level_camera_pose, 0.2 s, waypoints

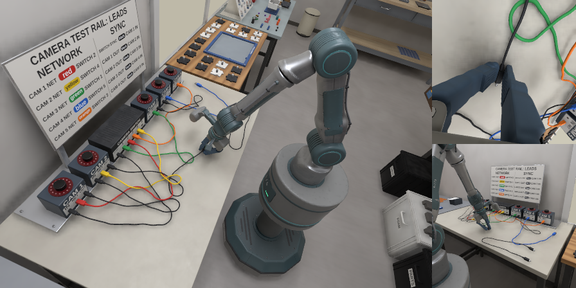R 88 830 698, -27 94 22, -73 -34 59, 11. Base. Camera 842, 13 74 66, 99 -17 0
R522708425473594522427466559011 B500500500

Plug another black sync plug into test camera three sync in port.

R522703425473594521426466558000
